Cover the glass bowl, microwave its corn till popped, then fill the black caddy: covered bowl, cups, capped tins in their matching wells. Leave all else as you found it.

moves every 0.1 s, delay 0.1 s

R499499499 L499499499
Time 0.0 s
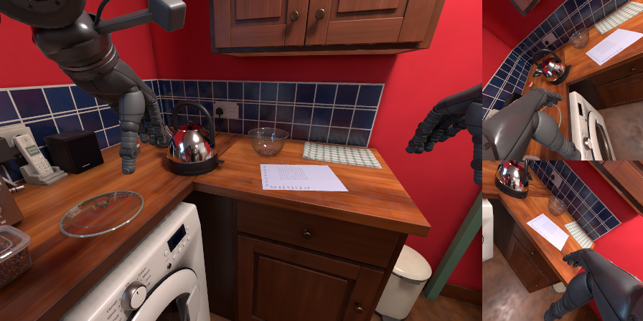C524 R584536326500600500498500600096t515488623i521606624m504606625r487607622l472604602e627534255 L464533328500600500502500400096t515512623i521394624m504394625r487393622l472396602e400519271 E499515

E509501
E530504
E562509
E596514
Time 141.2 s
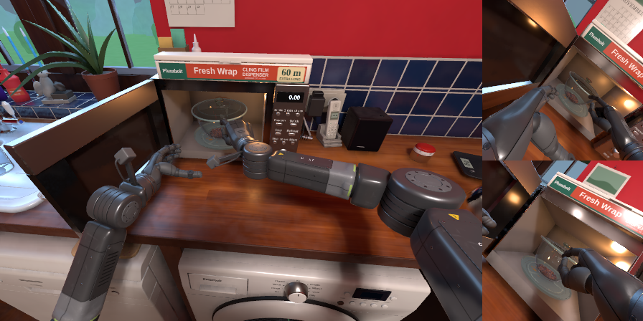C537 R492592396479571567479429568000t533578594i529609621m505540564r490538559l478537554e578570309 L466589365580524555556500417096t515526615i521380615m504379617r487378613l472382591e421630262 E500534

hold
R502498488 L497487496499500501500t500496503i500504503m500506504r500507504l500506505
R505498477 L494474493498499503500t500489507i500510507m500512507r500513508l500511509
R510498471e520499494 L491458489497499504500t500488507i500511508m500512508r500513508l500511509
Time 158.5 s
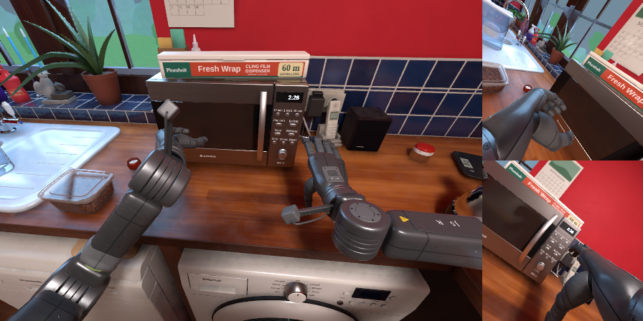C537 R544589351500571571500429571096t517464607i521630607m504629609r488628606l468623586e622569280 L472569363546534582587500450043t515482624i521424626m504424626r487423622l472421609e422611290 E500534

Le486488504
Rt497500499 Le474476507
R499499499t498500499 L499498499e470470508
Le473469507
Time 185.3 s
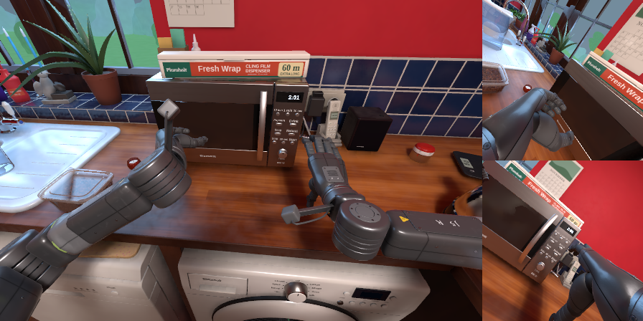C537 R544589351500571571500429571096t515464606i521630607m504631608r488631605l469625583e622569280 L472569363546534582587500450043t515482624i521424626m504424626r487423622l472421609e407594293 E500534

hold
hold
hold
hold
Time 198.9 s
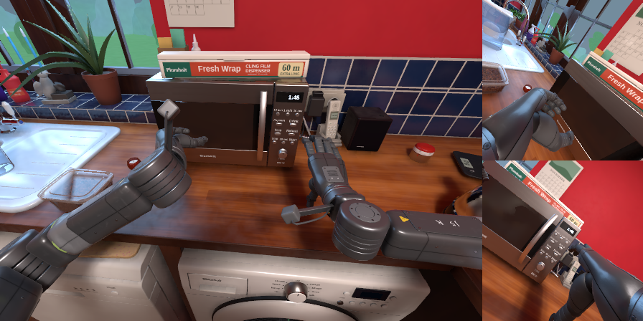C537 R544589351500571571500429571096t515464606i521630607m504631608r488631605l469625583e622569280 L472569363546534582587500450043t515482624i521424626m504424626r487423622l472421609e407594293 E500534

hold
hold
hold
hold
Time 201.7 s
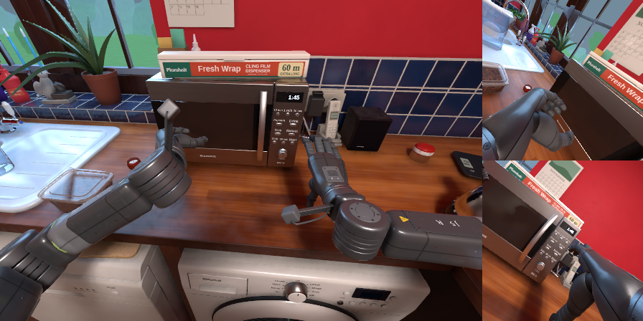C537 R544589351500571571500429571096t515464606i521630607m504631608r488631605l469625583e622569280 L472569363546534582587500450043t515482624i521424626m504424626r487423622l472421609e407594293 E500534

hold
hold
hold
hold
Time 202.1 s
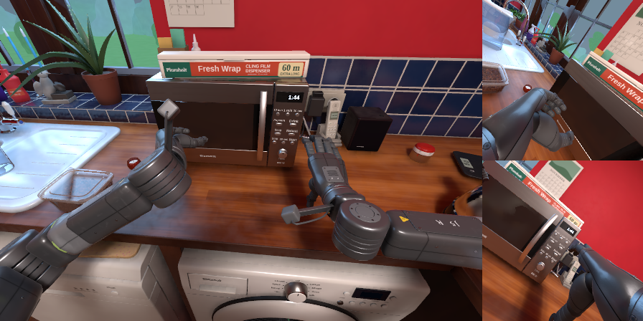C537 R544589351500571571500429571096t515464606i521630607m504631608r488631605l469625583e622569280 L472569363546534582587500450043t515482624i521424626m504424626r487423622l472421609e407594293 E500534

hold
hold
hold
hold
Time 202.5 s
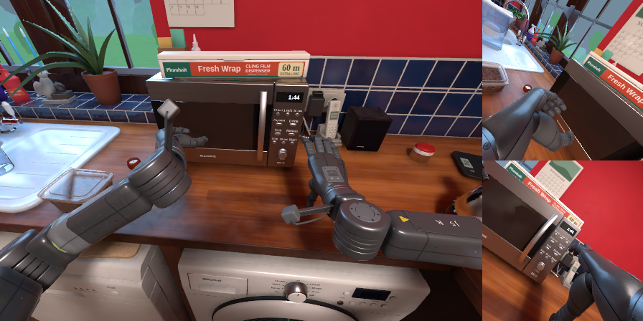C537 R544589351500571571500429571096t515464606i521630607m504631608r488631605l469625583e622569280 L472569363546534582587500450043t515482624i521424626m504424626r487423622l472421609e407594293 E500534

hold
hold
hold
hold
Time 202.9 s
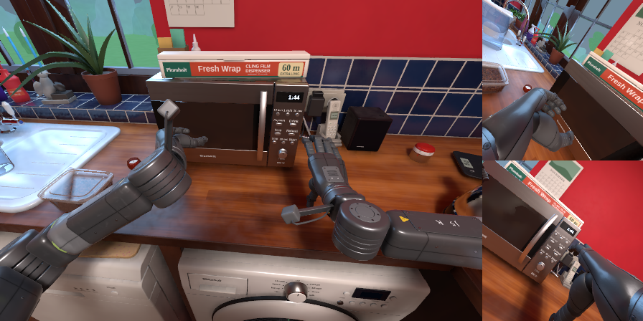C537 R544589351500571571500429571096t515464606i521630607m504631608r488631605l469625583e622569280 L472569363546534582587500450043t515482624i521424626m504424626r487423622l472421609e407594293 E500534

hold
hold
hold
hold
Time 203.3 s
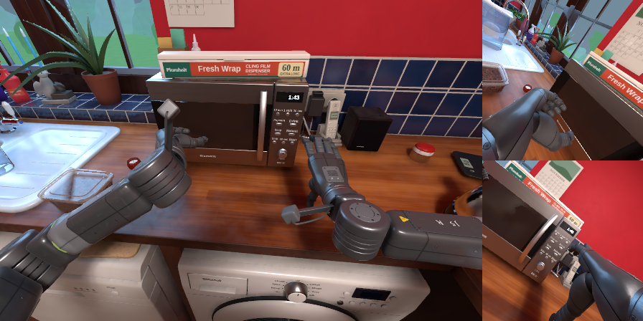C537 R544589351500571571500429571096t515464606i521630607m504631608r488631605l469625583e622569280 L472569363546534582587500450043t515482624i521424626m504424626r487423622l472421609e407594293 E500534

hold
hold
hold
hold
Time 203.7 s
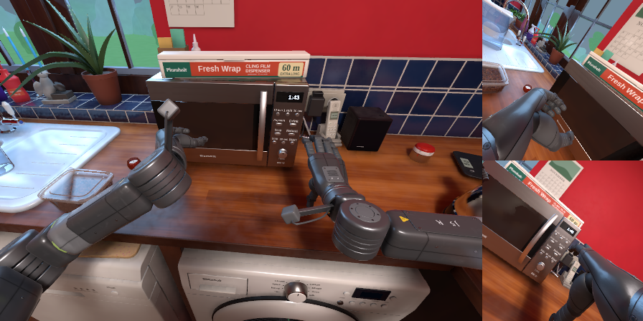C537 R544589351500571571500429571096t515464606i521630607m504631608r488631605l469625583e622569280 L472569363546534582587500450043t515482624i521424626m504424626r487423622l472421609e407594293 E500534

hold
hold
hold
hold
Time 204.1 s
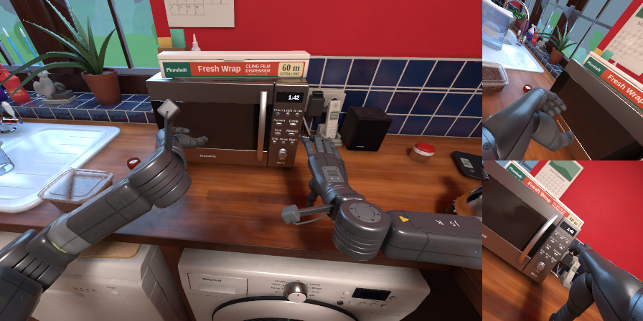C537 R544589351500571571500429571096t515464606i521630607m504631608r488631605l469625583e622569280 L472569363546534582587500450043t515482624i521424626m504424626r487423622l472421609e407594293 E500534

hold
hold
hold
hold
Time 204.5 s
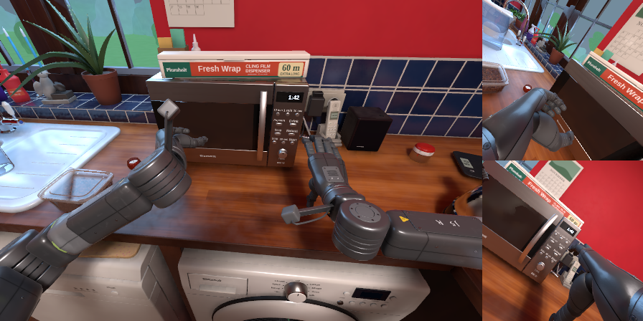C537 R544589351500571571500429571096t515464606i521630607m504631608r488631605l469625583e622569280 L472569363546534582587500450043t515482624i521424626m504424626r487423622l472421609e407594293 E500534

hold
hold
hold
hold
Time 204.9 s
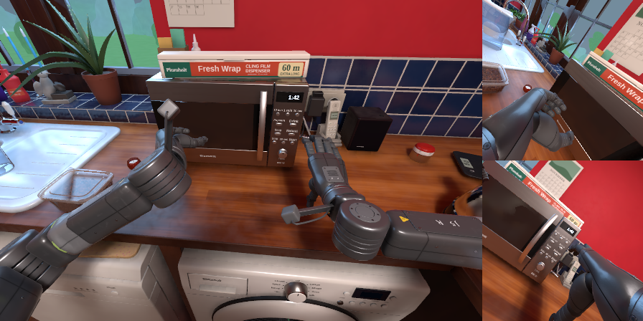C537 R544589351500571571500429571096t515464606i521630607m504631608r488631605l469625583e622569280 L472569363546534582587500450043t515482624i521424626m504424626r487423622l472421609e407594293 E500534

hold
hold
hold
hold
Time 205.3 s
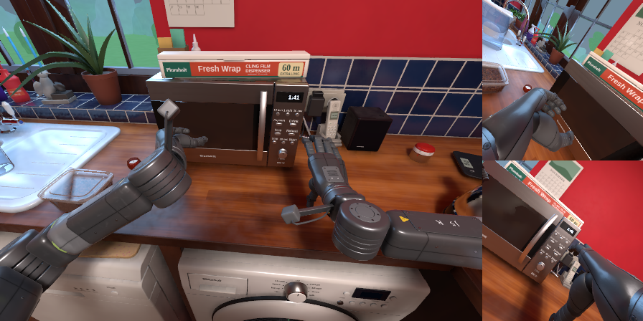C537 R544589351500571571500429571096t515464606i521630607m504631608r488631605l469625583e622569280 L472569363546534582587500450043t515482624i521424626m504424626r487423622l472421609e407594293 E500534

hold
hold
hold
hold
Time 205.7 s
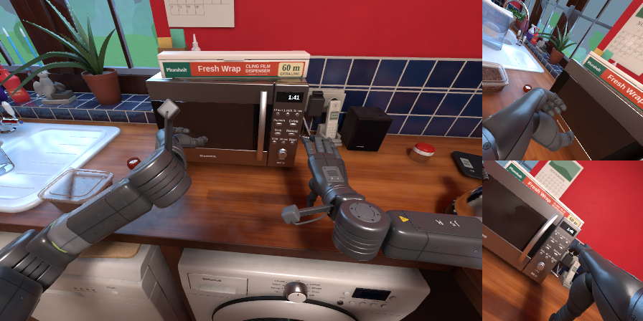C537 R544589351500571571500429571096t515464606i521630607m504631608r488631605l469625583e622569280 L472569363546534582587500450043t515482624i521424626m504424626r487423622l472421609e407594293 E500534

hold
hold
hold
hold
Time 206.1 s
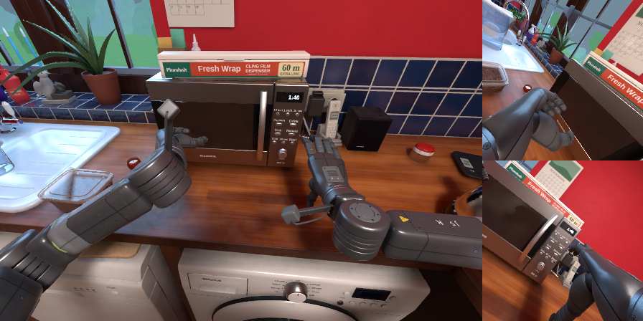C537 R544589351500571571500429571096t515464606i521630607m504631608r488631605l469625583e622569280 L472569363546534582587500450043t515482624i521424626m504424626r487423622l472421609e407594293 E500534

hold
hold
hold
hold
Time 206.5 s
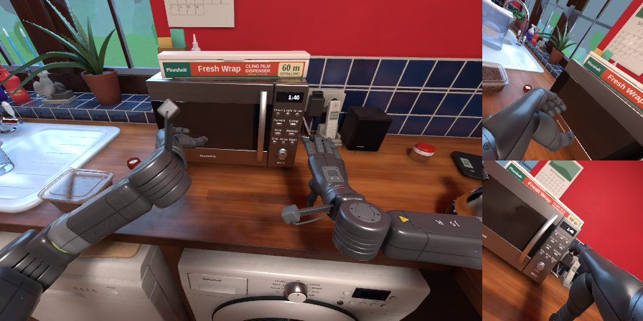C537 R544589351500571571500429571096t515464606i521630607m504631608r488631605l469625583e622569280 L472569363546534582587500450043t515482624i521424626m504424626r487423622l472421609e407594293 E500534

hold
hold
hold
hold
